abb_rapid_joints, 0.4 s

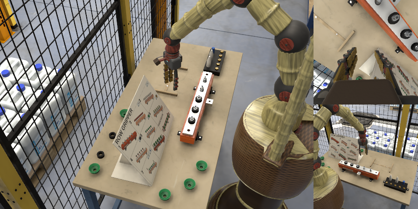R joints -4 15 34 92 0 39 119, 578 36 993, 0 0 -100, -90 43 0, 55. Torso joints 303. Base. Camera -142 1054 2136, 44 -54 -72, -79 -61 -2
MoveAbsJ [-3.7,14.5,34.0,92.4,-0.1,39.0,119.0], vmax, fine, tool0;
g_MoveTo 55.1;
Set_torso [303.2];
Set_base [0.0,0.0,0.0];

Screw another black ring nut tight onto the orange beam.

MoveAbsJ [-6.5,28.9,29.1,76.5,-0.1,44.9,100.6], vmax, fine, tool0;
g_MoveTo 55.7;
